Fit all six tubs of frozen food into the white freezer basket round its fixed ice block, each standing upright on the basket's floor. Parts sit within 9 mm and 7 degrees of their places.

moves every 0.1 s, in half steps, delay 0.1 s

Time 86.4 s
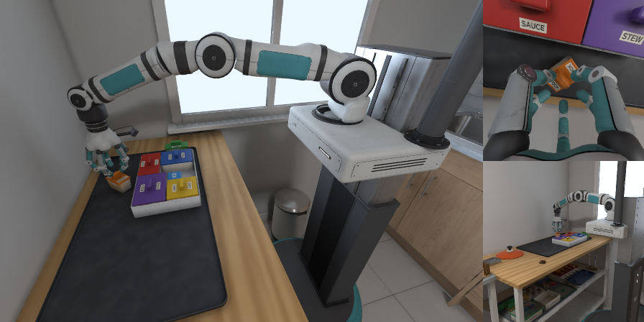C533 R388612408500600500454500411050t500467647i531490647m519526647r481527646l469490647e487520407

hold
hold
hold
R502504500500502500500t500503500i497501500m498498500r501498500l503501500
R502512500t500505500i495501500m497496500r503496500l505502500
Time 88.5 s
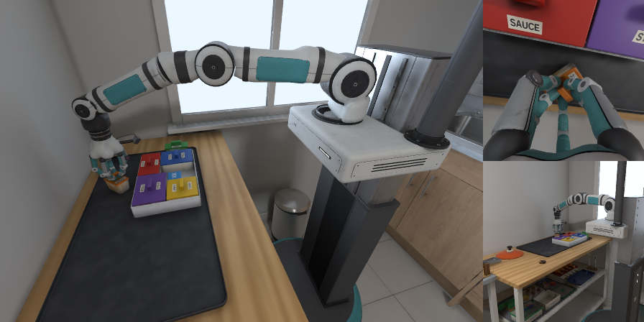C533 R388620408500600500453500412021t500482644i512497646m512513645r487515645l487497646e486526407

Rr508495496l513502492
Rt500503498i487502492r507497497l513501492
hold
Ri488501493r508498497
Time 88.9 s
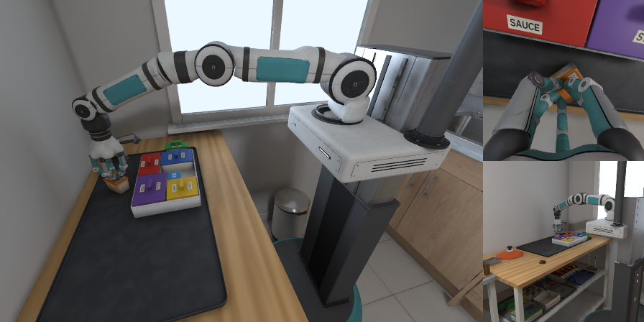C533 R388620408500600500453500412017t500484644i511498646m512511644r487512644l487498645e486526407

Rm491496496l514500493
hold
hold
R502492502l514500492
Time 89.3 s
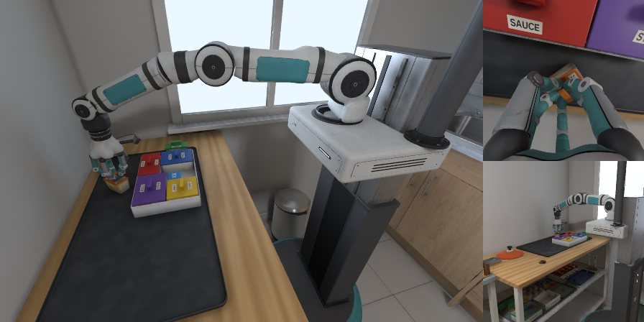C533 R388620408500600500453500412017t500484644i511498646m512511644r487512644l487497646e486526407

R502486502
R504470501i487501493m490496495r509499497
R504452501l514499492
R506430501500498500500
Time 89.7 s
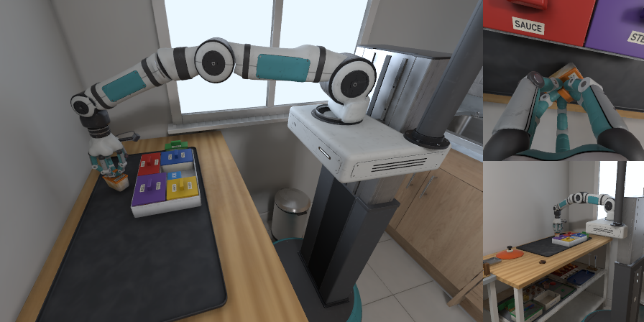C533 R388614408500600500453500412017t500484644i512498646m512511644r487512644l488497646e486521407

R513422504500496500500i487500492
R527424511498488500500
R544434518498480500500l514498492
R559452524498472500500r509500497
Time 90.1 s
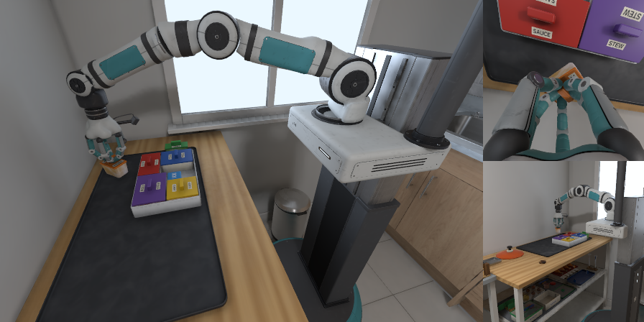C533 R394599410499600499461499408017t500484644i511497645m512511644r487512644l488497646e491503408

R572472527498466500500t500503499
R576488529498464500500r510500498
R575494531500464500500m489497496
R575498529500464498500m489497495
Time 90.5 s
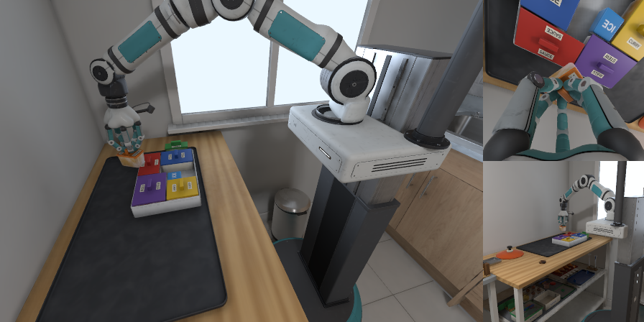C533 R409596416499600498487498401017t500484644i512497645m512511644r488513644l488497645e500486411

R575498529498464498500r510500497
R575504531498466498500
R573510529498466498500i486500492l514498492
R566524526498468500500m488497495
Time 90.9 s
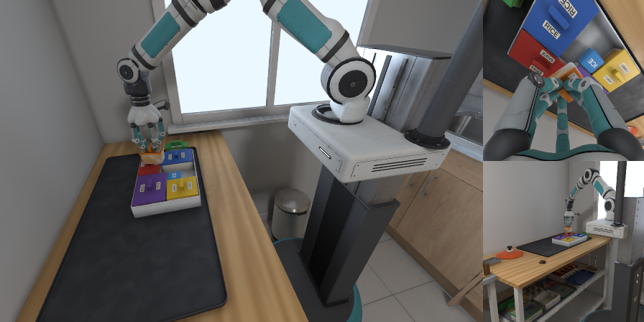C533 R425597422500600496513496401017t500484644i511497645m512511644r488512644l488497645e508476414

R555532520498474500500
R535526514500484498500r511501497
R518512507500492498500
R509504502
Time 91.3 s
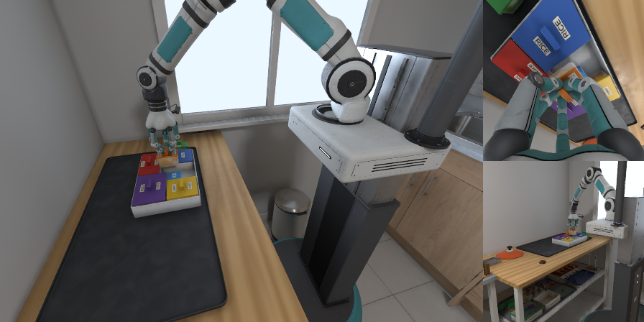C533 R433603425501600496527495404017t500484644i511497645m512511644r488513644l488496645e509474416

R504500501i486499492
hold
Rl515498492
Rm488498495
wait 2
R500498500500500502500
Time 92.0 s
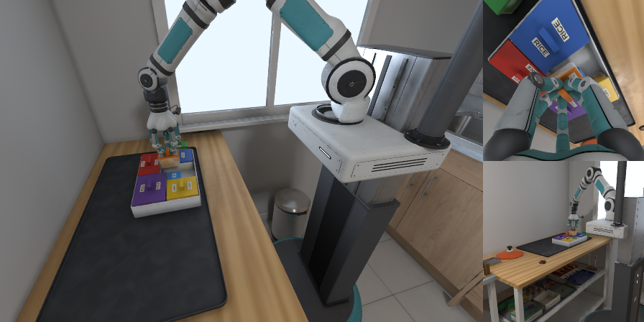C533 R433603426502600495527495404017t500484644i511497645m512511644r488513644l488496645e509475416

R500500500498502502500m487498495
R502502500l515497492
R502504500
R502508500
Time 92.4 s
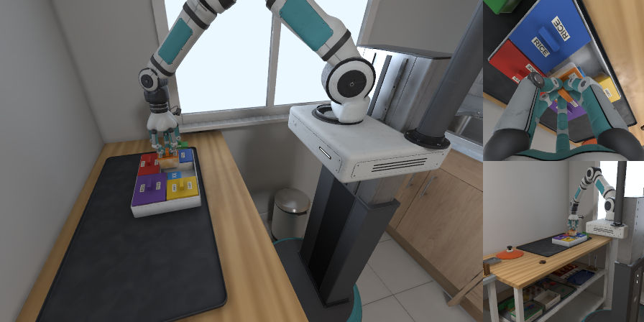C533 R433604425501600495526495404017t500484644i511497645m512511644r488513644l488496646e509475416

R502510500l515498492
R502516500
R502520500
R500526500
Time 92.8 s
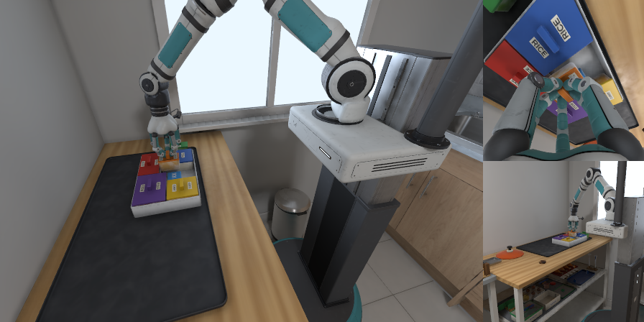C533 R433608425501600495526495404017t500484644i511497645m512511644r488513644l488496646e507477416

R500528500
R500530500
R500528500
R500524500i486499492l515499492
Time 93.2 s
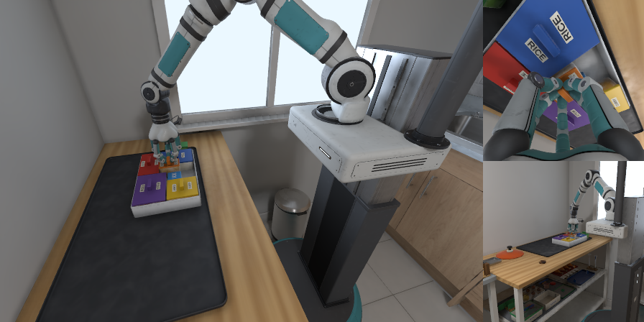C533 R432615425501600495526495404017t500484644i511497645m512511644r488513644l488496646e504481417

R500518500500500502500
R500512500
R502508500
hold
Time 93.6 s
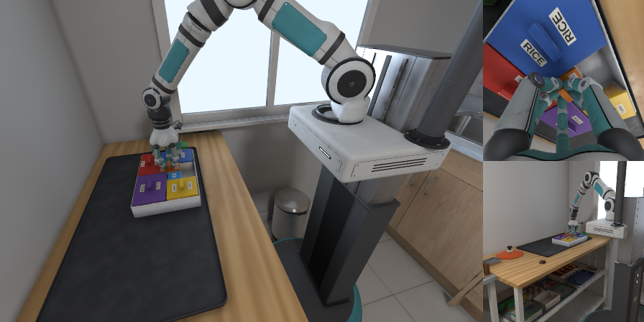C533 R432619425500600495526495404017t500484644i511497645m511511644r488513644l488496646e503483417

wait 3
Rt500502499i490500495m493496497r505498498l511500495
Rt500501499i496500498m497500499r503500499l504500498
Rt500499500i501500500m500501500r500501500l499500500
Rm500501500r500501500
Rt500499500m500501500r500501500
Rt500498500i501499500r500501500l500499500
Rt500497500i503499500m501503500r499503500l498498500
R502494500t500492501i509496500m504508500r496508501l491496500
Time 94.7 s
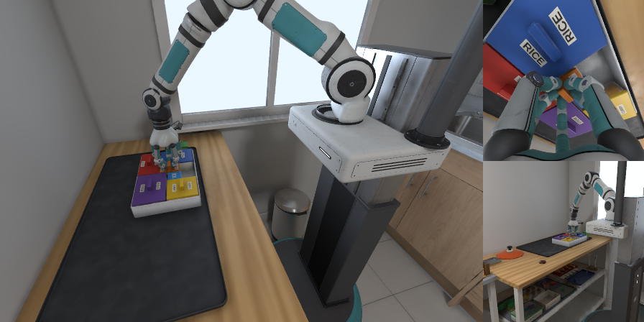C533 R432619425500600495526495404022t500481644i514496646m513513645r486514645l485495646e503483417

R502486500t500488502i515495500m506514501r494514501l485495500
R502470500t500486502i516494501m507514501r493513501l484495500
R502452502t500486501i515495501m507512501r493512501l485496500
R503448506501504504500t500487501i513496501m506510501r493510501l487496501
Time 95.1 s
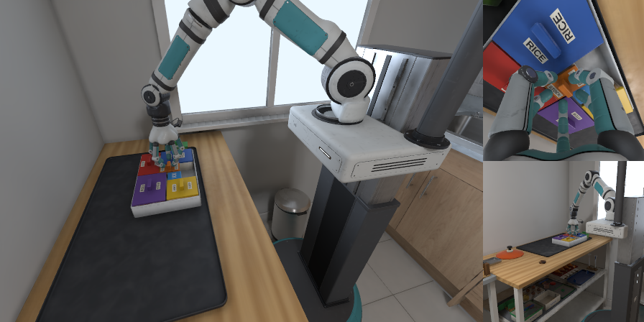C533 R432613425500600495526495404053t500466646i530490646m520527646r479528646l470490646e505480417

R502458510499512508500t500492500i509497500r496506500
R501474518500518512500t500497500r499503500
R499486527501526516500m501501500r501500500
R498492533501532518500
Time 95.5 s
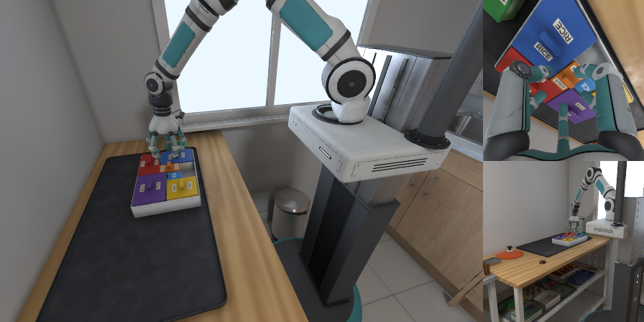C533 R432607429491599496513497401067t500459646i539487647m524533647r475534646l461487647e510474418

R496492535501536518500
R498492535499536518500
R498492535499534518500
R498492533499534518500
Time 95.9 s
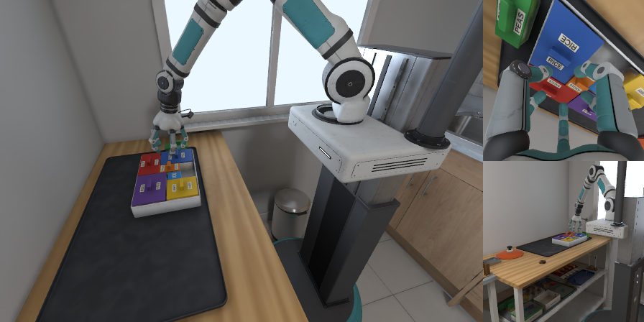C533 R430605436477597501487497401066t500459646i539487646m524533646r476533646l461487647e514471420

R498494533497534519500
R498494535495534517500
R498494535495534517500
R499494537494536513500
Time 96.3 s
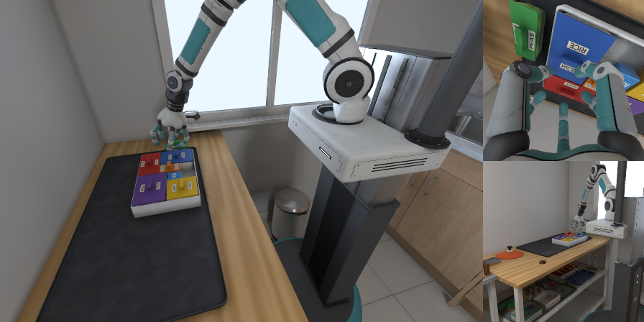C533 R429604444465593506462491408066t500459646i539487646m524533646r476533646l461487647e516469422

R497496537493536507500
R494498536490536502500
R495500538489536496500
R497502537488534492500
